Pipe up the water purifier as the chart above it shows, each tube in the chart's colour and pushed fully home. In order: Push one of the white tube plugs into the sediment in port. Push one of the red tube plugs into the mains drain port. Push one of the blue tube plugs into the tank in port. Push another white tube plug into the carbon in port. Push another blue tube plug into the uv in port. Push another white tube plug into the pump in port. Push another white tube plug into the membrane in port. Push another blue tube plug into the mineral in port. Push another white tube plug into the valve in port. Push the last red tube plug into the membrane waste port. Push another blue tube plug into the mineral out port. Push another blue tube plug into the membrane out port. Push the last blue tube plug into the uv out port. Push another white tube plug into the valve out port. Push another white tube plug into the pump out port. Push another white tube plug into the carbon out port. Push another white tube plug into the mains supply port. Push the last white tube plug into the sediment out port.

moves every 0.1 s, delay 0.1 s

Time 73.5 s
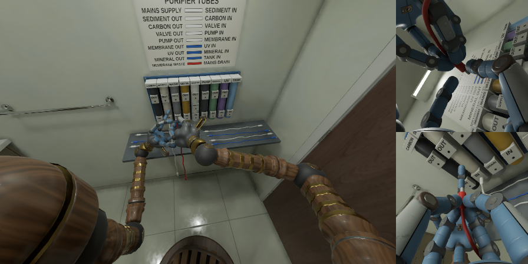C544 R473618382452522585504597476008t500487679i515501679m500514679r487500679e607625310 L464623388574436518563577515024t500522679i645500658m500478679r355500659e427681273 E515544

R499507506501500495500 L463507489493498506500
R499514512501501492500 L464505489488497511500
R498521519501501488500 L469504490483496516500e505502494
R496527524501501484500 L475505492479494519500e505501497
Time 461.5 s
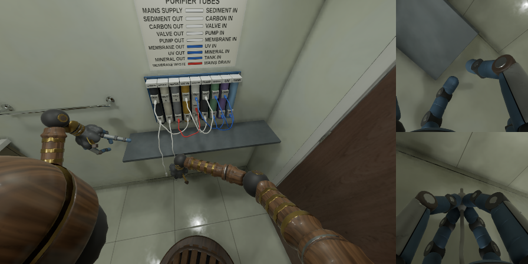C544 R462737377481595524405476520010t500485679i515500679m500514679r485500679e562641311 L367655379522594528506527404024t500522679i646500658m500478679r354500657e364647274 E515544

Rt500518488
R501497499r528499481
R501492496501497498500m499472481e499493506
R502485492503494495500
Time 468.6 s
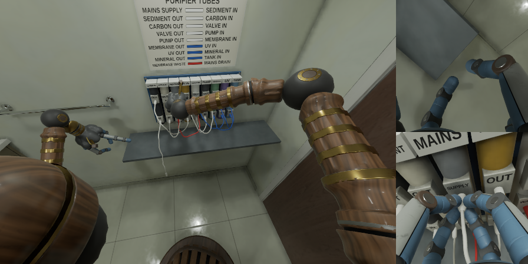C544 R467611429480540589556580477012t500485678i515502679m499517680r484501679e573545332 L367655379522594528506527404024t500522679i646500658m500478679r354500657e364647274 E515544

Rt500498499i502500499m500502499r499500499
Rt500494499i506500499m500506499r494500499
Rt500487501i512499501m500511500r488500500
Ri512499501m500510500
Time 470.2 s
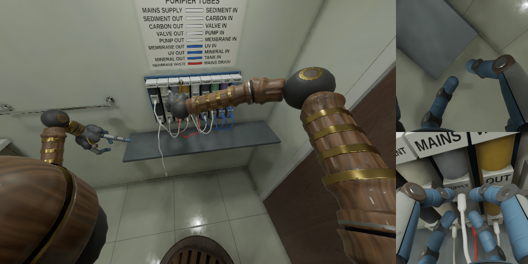C544 R468610428480540589556580477039t500471678i529500679m499529679r470500679e574544331 L367655379522594528506527404024t500522679i646500658m500478679r354500657e364647274 E515544

R507480486e506482494
R509473480e511482493
R511472472498503503500e518495496
R510474463497506506500t500498500i502500500m501502500r498500500e517499497
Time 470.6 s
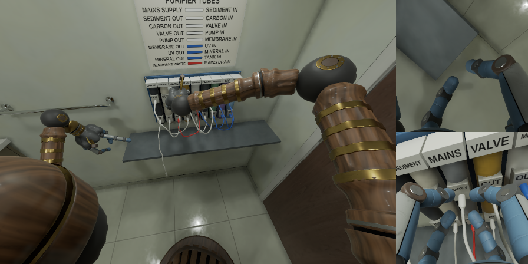C544 R471601421480540589555580476039t500471678i529500679m499529679r470500679e578537329 L367655379522594528506527404024t500522679i646500658m500478679r354500657e364647274 E515544

R508484455495510510500e507499498
R504495448493514513500e498503501
R500507442490518517500e489512506
R498515439489522520500e482521510
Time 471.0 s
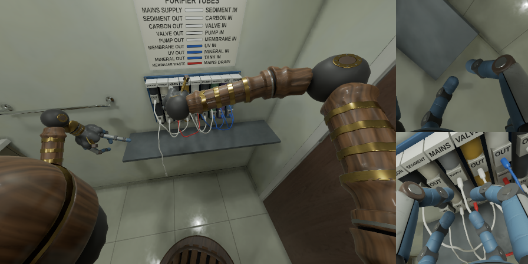C544 R473596401487546588535585461043t500469678i531500679m500531679r469500679e583536328 L367655379522594528506527404024t500522679i646500658m500478679r354500657e364647274 E515544

R497521440489523521500e477529512
R497526444488523521500e476535512
R495533453488522520500
R493541462488522520500
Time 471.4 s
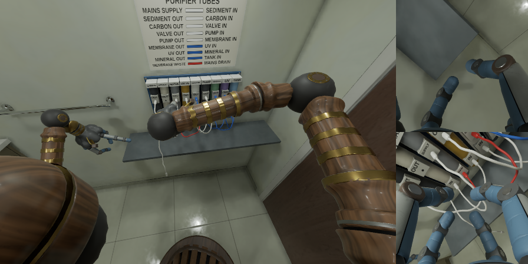C544 R472606376498558581491581442043t500469678i531500679m500531679r468500679e577547332 L367655379522594528506527404024t500522679i646500658m500478679r354500657e364647274 E515544

R491551473488523521500
R489558481489523521500
R488560485489522520500e485561500
R489561486489521520500e492559496
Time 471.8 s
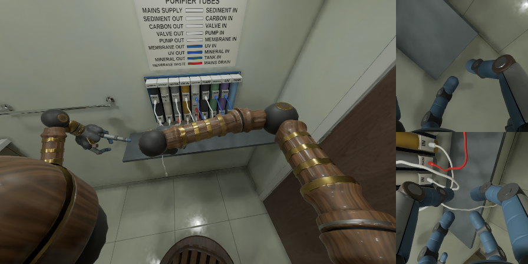C544 R468630365504572570446560441043t500469678i531500679m500531679r468500679e568572335 L367655379521594528506527404024t500522679i646500658m500478679r354500657e364647274 E515544

R489561487489521521500e497560492
R490561487489521521500
R490561488489521521500
R490561488489521521500
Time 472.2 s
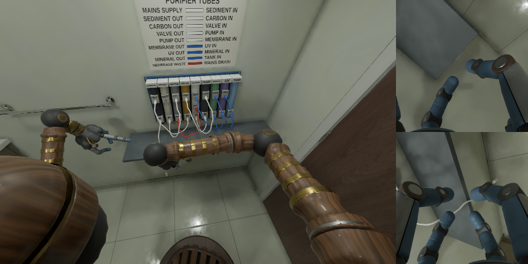C544 R462659359500583556414528457043t500469678i531500679m500531679r468500679e566599332 L368655379521594528506527404024t500522679i646500658m500478679r354500657e364647274 E515544

R490561492490519520500e507556476
R489561496491518519500e507551475
R489560502492516517500e505547474
R489561507493515516500e502543473
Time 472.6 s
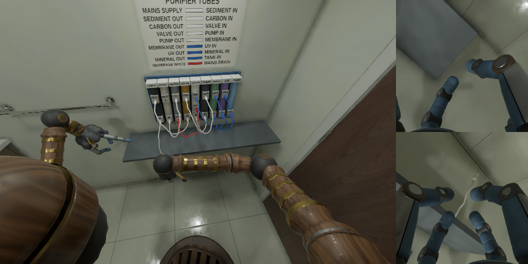C544 R457687356489589544401496484043t500469678i531500679m500531679r468500679e568625321 L367655379521594528506527404024t500522679i646500658m500478679r354500657e364647274 E515544

R488560511493514515500e499538473
R488559512494512514500e495533475
R490552511495511512500e494527478
R492543510496509510500e493521482
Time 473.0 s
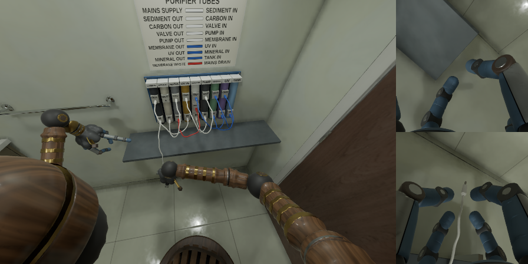C544 R451714361479590537403475507043t500469678i531500679m500531679r468500679e567642310 L367655379521594528506527404024t500522679i646500658m500478679r354500657e364647274 E515544

R494530507498506508500e494514488
R497518505499504505500
R499507503500502503500
hold
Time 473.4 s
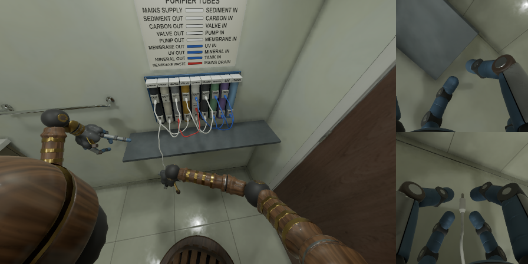C544 R448727364474590535407466517043t500469678i531500679m500531679r468500679e564649304 L367655379522594528506527404024t500522679i646500658m500478679r354500657e364647274 E515544

hold
hold
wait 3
R501499500
hold
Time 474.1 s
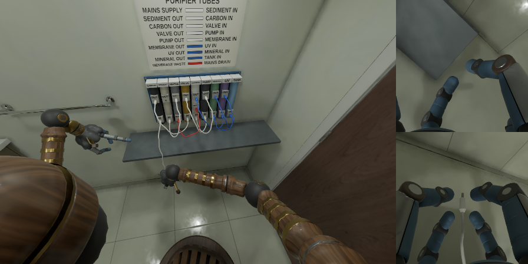C544 R448726364473589536408465517043t500469678i531500679m500531679r468500679e564649304 L367655379522594528506527404024t500522679i646500658m500478679r354500657e364647274 E515544

hold
hold
R497500504
R493502509499499499500t500502500i497500500m500498500r502500500
R489503513i497500499m500497499r503500499
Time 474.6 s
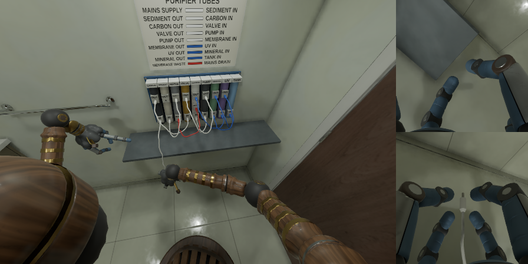C544 R448727365473589536408465517043t500469678i531500679m500531679r468500679e563649304 L367655379521594528506527404024t500522679i646500658m500478679r354500657e364647274 E515544

R488505515499500500500t500508497i488500495m500488495r512500495
R490507514499500500500t500500501i499500500m499500500r500501500
R492506512t500505498i491500497m500492497r508500497
R494504509t500498502i504500503m500504503r496500503
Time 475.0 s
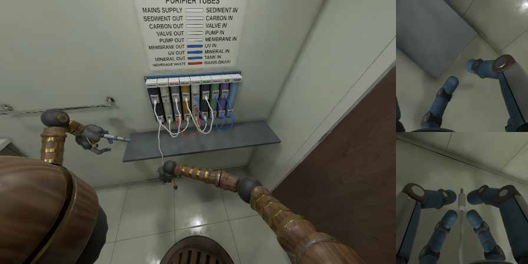C544 R443730372474591534407467517031t500474677i524500676m500524676r475500676e555645307 L368655379521594528506527404024t500522679i646500658m500478679r354500657e364647274 E515544

R496503506t500503499i498500499m500498499r502500499
R499501502500500500500t500508496i490500495m500490495r510500495
R500500500499500499500t500503501i498500502m500499502r502500502
Ri502500503r498500503
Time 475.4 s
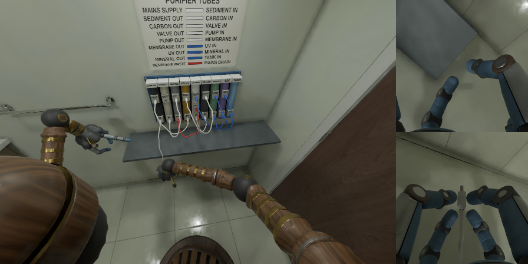C544 R441732375474591533407467517025t500477676i521500676m500522675r478500675e551644308 L368655379521594528506527404024t500522679i646500658m500478679r354500657e364647274 E515544

R500499499499500499500t500499503i502500504m500503504r497500504
R501499499497500498500t500504501i497500501m500497501r503500501
R501498500496500498500t500505500i495500500m500495500
R500498500496499497500t500506500i494500500m500494500r505500500
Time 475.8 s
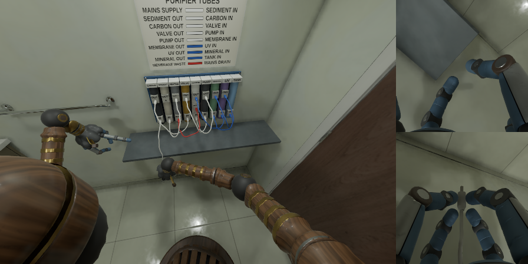C544 R441732375476592531406470518024t500479679i521500679m500522679r478500679e549643309 L368655379522594528506527404024t500522679i646500658m500478679r354500657e364647274 E515544

R500498500495499496500t500506500i495500500m500494500r505500500
R500498500495500497500t500506500i494500500m500494500r505500500
R500498500496500498500t500502500i494500500m500499500r506500500
R500498499497500498500t500506496i491500495m500490494r509500495
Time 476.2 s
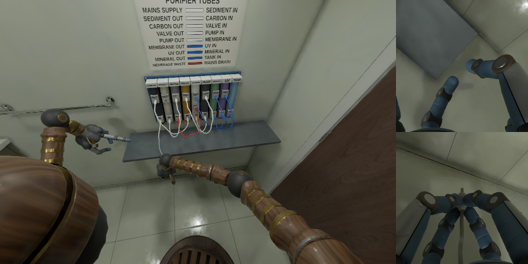C544 R441732375480595524405475520013t500485680i515500680m500517680r483500680e544639311 L368655379521594528506527404024t500522679i646500658m500478679r354500657e364647274 E515544

Rt500514491i481500487m500479487r519500488
R501499499500500500500t500520487i472500479m500471480r528500480
Ri472500479m500471480r528500480
R501498498i472500481
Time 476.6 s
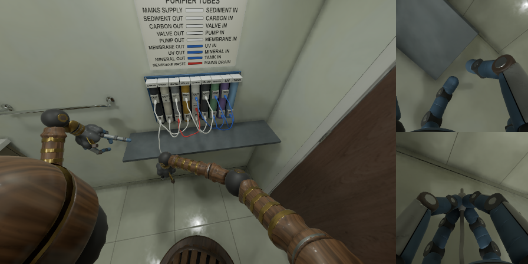C544 R441731375482596521405478520009t500487678i513500679m500515679r485500679e543638311 L368655379522594528506527404024t500522679i646500658m500478679r354500657e364647274 E515544

R502494496501497498500i473500481
R503488493503494496500m499472481r527500481e501493505
R504479488505491493500e503489509
R505471482506487489500
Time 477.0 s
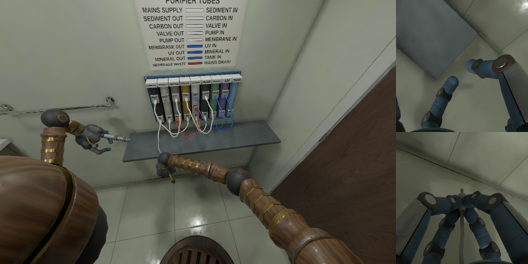C544 R441729374484596522403480515008t500487678i513500678m500515678r485500678e544637312 L368655379522594528506527404024t500522679i646500658m500478679r354500657e364647274 E515544

R506462476508482486500
R508454473510478483500
R509449474511476481500e497468519
R509446477511476480500e492462521
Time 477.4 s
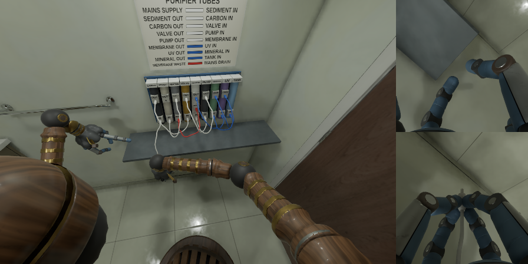C544 R444713365496595532401499488008t500487678i513500678m500515678r485500678e548630318 L368655379522594528506527404024t500522679i646500658m500478679r354500657e364647274 E515544

R508444483511476480500e489459520
R508442490511476480500e488455519
R508439497511476479500e487451517
R507437502511476480500e490447516
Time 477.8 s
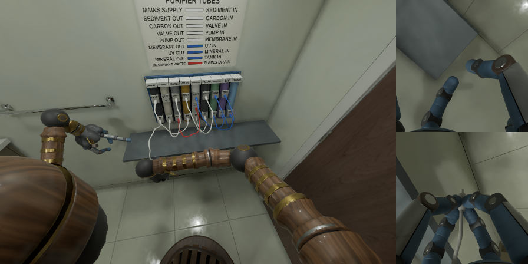C544 R448688358507587549416532455008t500487678i513500678m500515678r485500678e547612327 L368655379522594528506527404024t500522679i646500658m500478679r354500657e364647274 E515544

R507436506511476480500e493445514
R508437508511476480500e497443512
R507438512512476480500
R507440516512476480500
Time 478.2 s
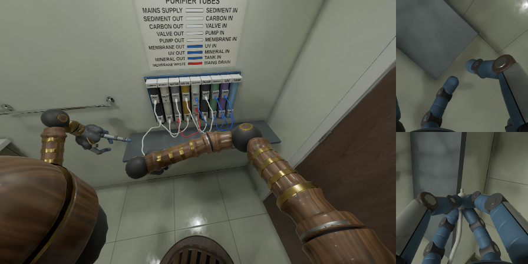C544 R452661361509574566452562438008t500487678i513500678m500515678r485500678e546588333 L368655379522594528506527404024t500522679i646500658m500478679r354500657e364647274 E515544

R506443522511476481500
R505446528511477482500e515444501
R506448534511477482500e519445498
R505451537511476482500e522448495
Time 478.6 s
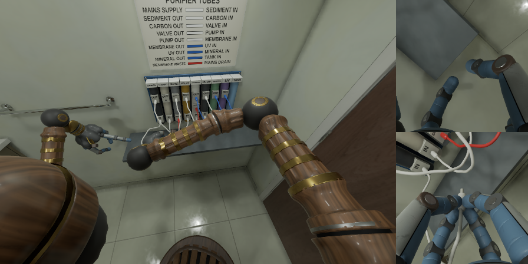C544 R454635372502559581497581441008t500487678i513500678m500515678r485500678e551563335 L368655379522594528506527404024t500522679i646500658m500478679r354500657e364647274 E515544

R505457541511477482500e523454493
R503460543511478484500
R502470544509481487500
R501480544507485489500
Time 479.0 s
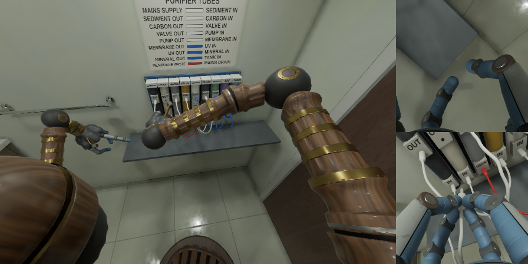C544 R455615391487547587538584461008t500487678i513500678m500515678r485500678e561542332 L368655379522594528506527404024t500522679i646500658m500478679r354500657e364647274 E515544

R499490543505489492500
R496496540503492495500
R496501532502496498500e495507502
R497502523501498500500e494507502
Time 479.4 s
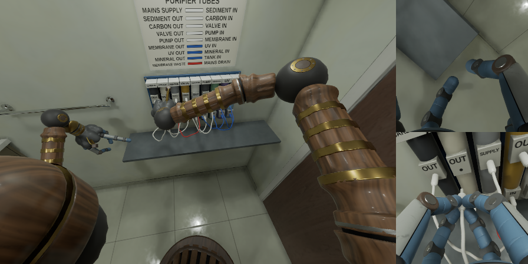C544 R454610410478543588556579475008t500487678i513500678m500515678r485500678e564538331 L367655379521594528506527404024t500522679i646500658m500478679r354500657e364647274 E515544

R498501515
R499501508
R500500503
hold
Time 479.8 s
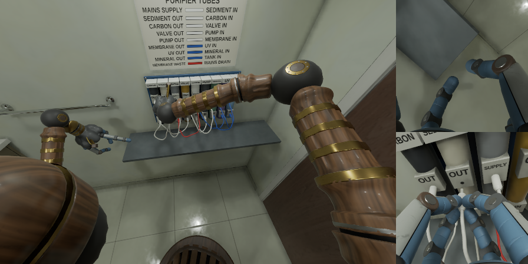C544 R453610419476542587556579477008t500487678i513500678m500515678r485500678e563540331 L367655379521594528506527404024t500522679i646500658m500478679r354500657e364647274 E515544

Ri472501481r528501481
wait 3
R501499498
R501499497
hold
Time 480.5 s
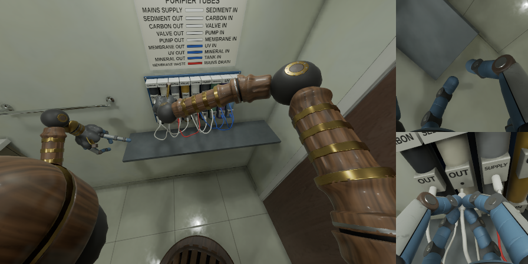C544 R453611419476542587556580477008t500487678i513500679m500515678r485500678e563540331 L367655379522594528506527404024t500522679i646500658m500478679r354500657e364647274 E515544

hold
R501499499
hold
R501499499
R501499501
R500499504500501500500
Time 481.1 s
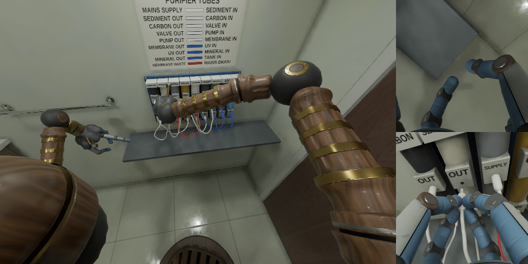C544 R453611419476542587556580477008t500487678i513500679m500515678r485500678e563540331 L367655379522594528506527404024t500522679i646500658m500478679r354500657e364647274 E515544

R500499506
R500498507501501500500
R500498507t500517489i472501480m498472481r528501480
R500498505
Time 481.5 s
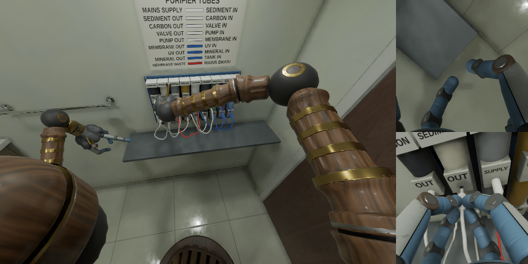C544 R453611422477542588556580477008t500487678i513500679m500515678r485500678e562541332 L367655379522594528506527404024t500522679i646500658m500478679r354500657e364647274 E515544

R500499503
R500499502
hold
hold
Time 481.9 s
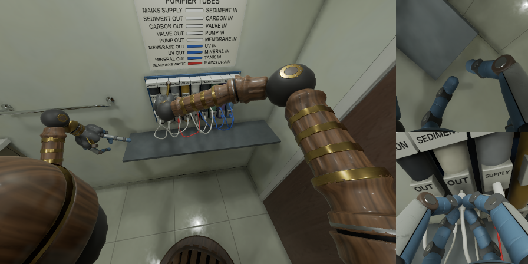C544 R452611424477542588556580477008t500488678i513501678m500515678r485500678e561542332 L367655379522594528506527404024t500522679i646500658m500478679r354500657e364647274 E515544

R500499505
R500499509
R499499512
R499498515
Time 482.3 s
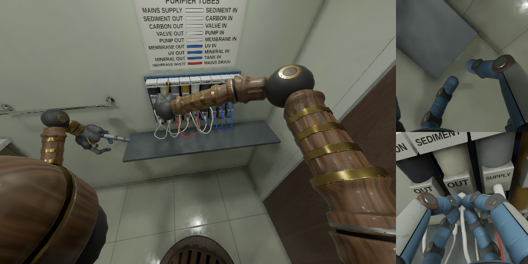C544 R452611425477542588556580477008t500488678i513501678m500515679r485501678e560543332 L367655379522594528506527404024t500522679i646500658m500478679r354500657e364647274 E515544

R500499516t500518488i473499481m501471480r528499481
R500499515
R500500513
R501500508
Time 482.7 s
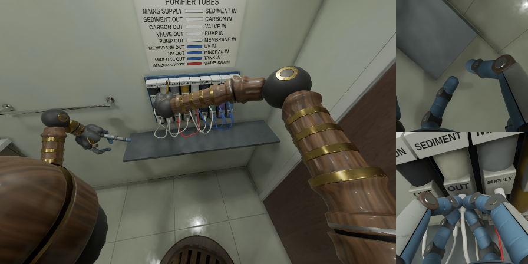C544 R451610428477542588556579476008t500489677i512502678m499517678r484502678e559544334 L367655380521594528506527404024t500522679i646500658m500478679r354500657e364647276 E515544

R502500503
R502500498
R502500497
Rt500518489m500471482
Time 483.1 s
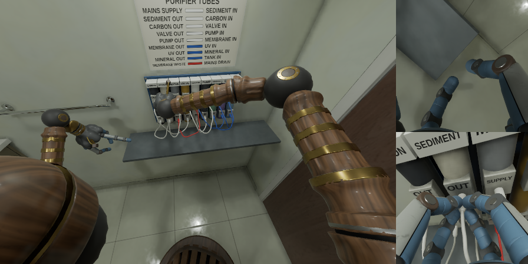C544 R452611427477542588556579477008t500488677i512501678m500516678r485501678e560543332 L367655380522594528506527404024t500522679i646500658m500478679r354500657e364647275 E515544

hold
hold
Rt500514491i479500486m500478487r521500487
Rt500505497i493500496m500492496r507500496
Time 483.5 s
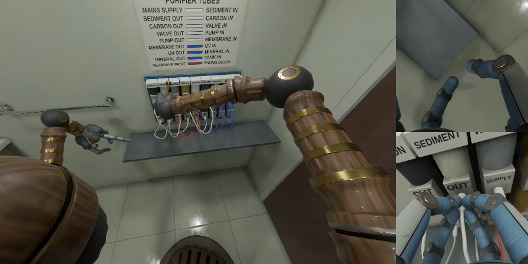C544 R452611426477542588556580477008t500488678i512501678m500515678r485500678e560543332 L367655379522594528506527404024t500522679i646500658m500478679r354500657e364647274 E515544

Rt500499500i501500500m500501500r499500500
Ri501500500m500501500r499500500
Rt500499499i501500499m500502499r499500499
R501499499t500498499i502500499m500502499r498500499
Rt500494500i507500500m500506500r495500500
Rt500486500i513500500m500511500r488500500
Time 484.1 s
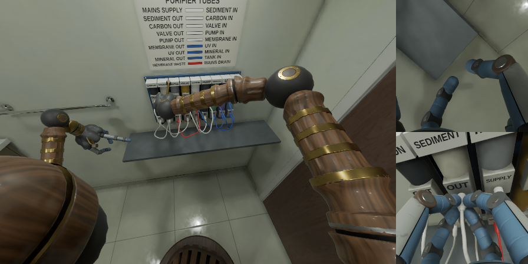C544 R452611426477542588556580477014t500485678i515500678m500518678r482500678e560543332 L368655379522594528506527404024t500522679i646500658m500478679r354500657e364647274 E515544

Rt500487501i513500501m500510501r489500501
Rt500492501r493500501
hold
hold
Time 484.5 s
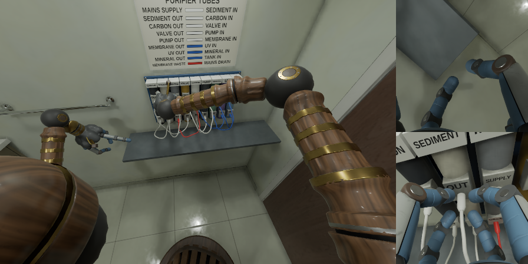C544 R452611426477542588556580477038t500471678i528500678m500528679r471500679e560543332 L367655379522594528506527404024t500522679i646500658m500478679r354500657e364647274 E515544

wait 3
R501499499
R501498499
R501497498
R502495496e498496499
R504492494
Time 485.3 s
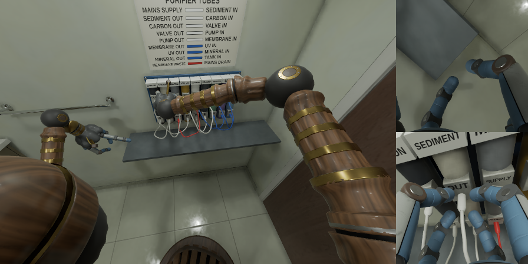C544 R452610426477542588556580477040t500470679i530500679m500529679r470500679e561543332 L367655379522594528506527404024t500522679i646500658m500478679r354500657e364647274 E515544

R505487491
R508479485
R512472480e518488496
R519470473e531502499
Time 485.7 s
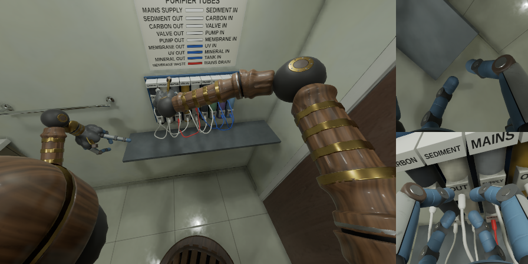C544 R455603421477541588556580477040t500470679i530500679m500529679r470500679e564538330 L368655379522594528506527404024t500522679i646500658m500478679r354500657e364647274 E515544

R526473467e538504498
R534482462e541502495
R539491458e544509495
R543501456
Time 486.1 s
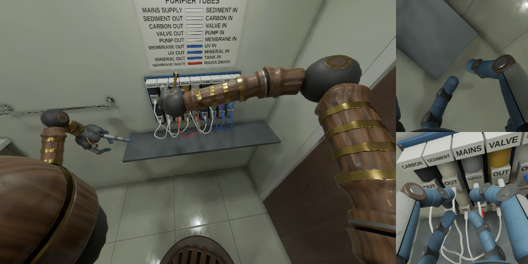C544 R467594406477541588556580477040t500470679i530500679m500529679r470500679e580537328 L367655379522594528506527404024t500522679i646500658m500478679r354500657e364647274 E515544

R546507455
R548511456
R550512459
R553512468
